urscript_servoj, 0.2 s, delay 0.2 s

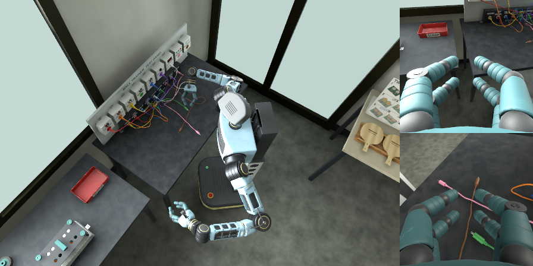R joints -43 38 47 108 114 -98 2, 267 -369 119, 20 84 -51, 97 -25 -4, 22, tips 19 -19 131, 19 19 131, -19 19 131, -19 -19 131. L joints -47 54 56 119 123 -64 31, 402 357 255, 58 -70 -42, -77 -64 0, 21, tips 19 19 131, 19 -19 131, -19 -19 131, -19 19 131. Torso joints 663. Base. Camera 343 672 1731, -7 -45 -89, -99 11 3
servoj([-0.7466, 0.6712, 0.8268, 1.8796, 1.9841, -1.7158, 0.0275]) # right
rq_move(204) # right
set_thumb([0.019, -0.019, 0.131]) # right
set_index([0.019, 0.019, 0.131]) # right
set_middle([-0.019, 0.019, 0.131]) # right
set_ring([-0.019, -0.019, 0.131]) # right
servoj([-0.8199, 0.9451, 0.9829, 2.0736, 2.1542, -1.1160, 0.5456]) # left
rq_move(206) # left
set_thumb([0.019, 0.019, 0.131]) # left
set_index([0.019, -0.019, 0.131]) # left
set_middle([-0.019, -0.019, 0.131]) # left
set_ring([-0.019, 0.019, 0.131]) # left
set_torso([0.663])
set_base([0.000, 0.000, 0.0000])

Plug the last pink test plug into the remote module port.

servoj([-0.7164, 0.8750, 0.6245, 1.7729, 2.1241, -1.8398, -0.1981]) # right
set_index([0.019, 0.020, 0.131]) # right
set_middle([-0.019, 0.020, 0.131]) # right
servoj([-0.8199, 0.9448, 0.9811, 2.0730, 2.1538, -1.1152, 0.5440]) # left
rq_move(205) # left
set_base([0.000, 0.000, 0.0001])
